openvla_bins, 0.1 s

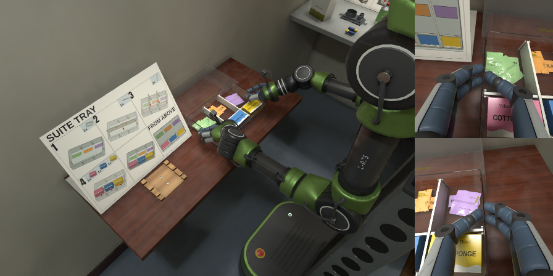R 172 -179 1231, -58 0 82, 67 -58 47, 0, tips 0 -9 145, 12 8 146, -12 8 147. L -8 -24 1107, -57 -1 82, 67 -58 47, 0, tips 0 9 145, 12 -9 147, -12 -9 147. Base. Camera 895, 2 -62 -79

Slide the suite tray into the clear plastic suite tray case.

128 125 124 128 128 128 11 128 127 128 128 130 128 128 130 128 128 125 124 128 128 128 11 128 129 128 128 126 128 128 126 128 128 128 128
